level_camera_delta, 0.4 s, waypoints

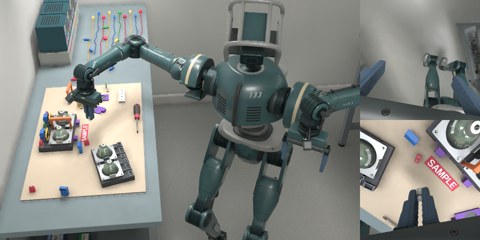R -381 1205 1580, 0 100 0, -89 0 45, 8. L 372 1015 1094, 0 100 0, -88 0 48, 110. Base. Camera 1339, 0 61 79, 100 1 0

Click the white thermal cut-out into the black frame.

R587514416500442499492 L500500500500500500500 B500500500
